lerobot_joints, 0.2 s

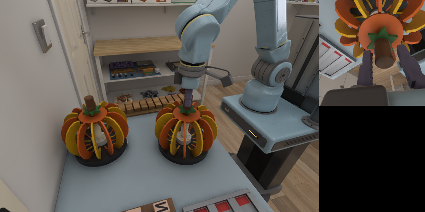R joints 0 23 23 105 -28 63 39, 506 144 1045, 1 0 -100, -47 -88 -1, 37. Torso joints 525. Camera 705 519 1311, -24 -79 -56, -96 28 1
{"j1.pos": -0.2, "j2.pos": 22.9, "j3.pos": 23.2, "j4.pos": 105.1, "j5.pos": -27.9, "j6.pos": 62.9, "j7.pos": 38.8, "grip.pos": 52, "t1.pos": 524.8}

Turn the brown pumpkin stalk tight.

{"j1.pos": 3.4, "j2.pos": 22.9, "j3.pos": 28.7, "j4.pos": 106.4, "j5.pos": -30.7, "j6.pos": 63.2, "j7.pos": 15.1, "grip.pos": 52, "t1.pos": 524.8}
